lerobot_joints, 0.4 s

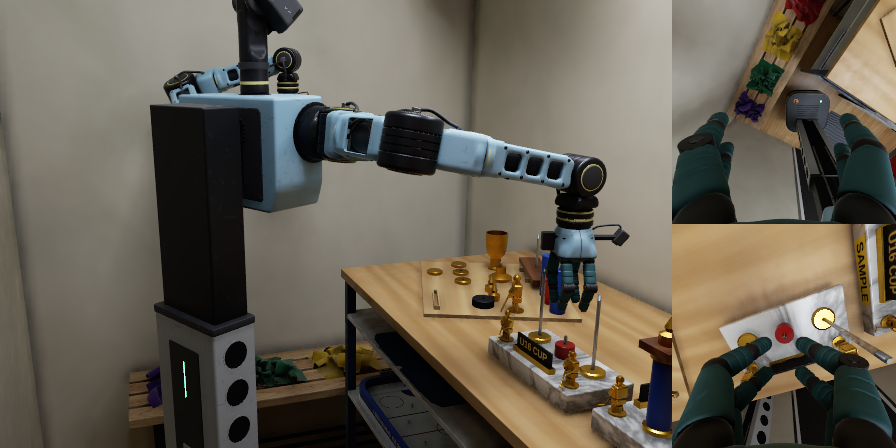R joints 83 122 -96 95 -87 77 -68, 206 -646 143, 1 -1 -100, -75 -66 0, 24, tips 19 -20 131, 19 20 131, -19 20 131, -19 -20 131. L joints 117 66 -90 121 -67 105 -32, 369 241 343, 0 0 -100, 0 -100 0, 112, tips 19 66 131, 19 -66 131, -19 -66 131, -19 66 131. Torso joints 786. Base. Camera -836 -1069 534, 71 67 -23, 68 -73 -1
{"right_j1.pos": 83.0, "right_j2.pos": 121.7, "right_j3.pos": -95.7, "right_j4.pos": 95.2, "right_j5.pos": -87.5, "right_j6.pos": 77.3, "right_j7.pos": -68.3, "right_grip.pos": 21, "right_thumb_x.pos": 18.7, "right_thumb_y.pos": -20.2, "right_thumb_z.pos": 131.0, "right_index_x.pos": 18.6, "right_index_y.pos": 19.9, "right_index_z.pos": 130.7, "right_middle_x.pos": -18.6, "right_middle_y.pos": 20.3, "right_middle_z.pos": 130.6, "right_ring_x.pos": -18.6, "right_ring_y.pos": -20.4, "right_ring_z.pos": 130.8, "left_j1.pos": 116.8, "left_j2.pos": 66.2, "left_j3.pos": -90.2, "left_j4.pos": 121.5, "left_j5.pos": -67.5, "left_j6.pos": 104.8, "left_j7.pos": -31.7, "left_grip.pos": 100, "left_thumb_x.pos": 18.6, "left_thumb_y.pos": 66.1, "left_thumb_z.pos": 131.0, "left_index_x.pos": 18.6, "left_index_y.pos": -66.1, "left_index_z.pos": 131.1, "left_middle_x.pos": -18.6, "left_middle_y.pos": -66.1, "left_middle_z.pos": 131.1, "left_ring_x.pos": -18.6, "left_ring_y.pos": 66.1, "left_ring_z.pos": 131.0, "t1.pos": 786.1, "forward.pos": 0.0, "left.pos": 0.0, "turn_left.pos": 0.0}

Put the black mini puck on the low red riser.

{"right_j1.pos": 82.4, "right_j2.pos": 122.2, "right_j3.pos": -83.6, "right_j4.pos": 105.0, "right_j5.pos": -86.1, "right_j6.pos": 88.5, "right_j7.pos": -61.9, "right_grip.pos": 52, "right_thumb_x.pos": 18.7, "right_thumb_y.pos": -37.2, "right_thumb_z.pos": 131.0, "right_index_x.pos": 18.6, "right_index_y.pos": 36.9, "right_index_z.pos": 130.7, "right_middle_x.pos": -18.6, "right_middle_y.pos": 37.3, "right_middle_z.pos": 130.6, "right_ring_x.pos": -18.6, "right_ring_y.pos": -37.4, "right_ring_z.pos": 130.8, "left_j1.pos": 116.6, "left_j2.pos": 66.3, "left_j3.pos": -90.3, "left_j4.pos": 121.6, "left_j5.pos": -67.7, "left_j6.pos": 104.6, "left_j7.pos": -31.8, "left_grip.pos": 100, "left_thumb_x.pos": 18.6, "left_thumb_y.pos": 66.1, "left_thumb_z.pos": 131.0, "left_index_x.pos": 18.6, "left_index_y.pos": -66.1, "left_index_z.pos": 131.1, "left_middle_x.pos": -18.6, "left_middle_y.pos": -66.1, "left_middle_z.pos": 131.1, "left_ring_x.pos": -18.6, "left_ring_y.pos": 66.1, "left_ring_z.pos": 131.0, "t1.pos": 787.2, "forward.pos": 0.0, "left.pos": 0.0, "turn_left.pos": 0.0}
